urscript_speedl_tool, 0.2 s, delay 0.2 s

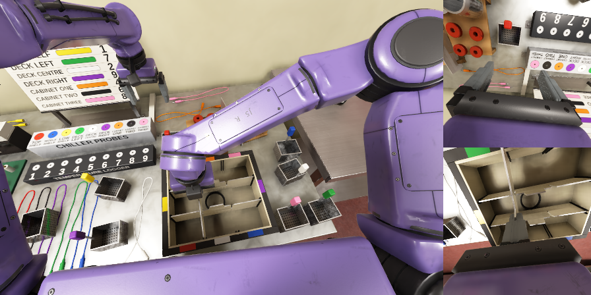R -67 485 165, 0 100 0, 98 0 19, 2. L -233 404 450, 0 100 0, -100 0 -10, 94. Base. Head -6 57. Camera 621, 0 84 54, 100 0 0

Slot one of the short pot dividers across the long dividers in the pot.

speedl(in_tool([0.002, -0.002, 0.001, 0.00, 0.00, 0.00]), a=5) # right
rq_move(255) # right
speedl(in_tool([0.000, 0.000, 0.000, 0.00, 0.00, 0.00]), a=5) # left
rq_move(0) # left
set_base([0.000, 0.000, 0.00])
set_head([0.00, 0.00])
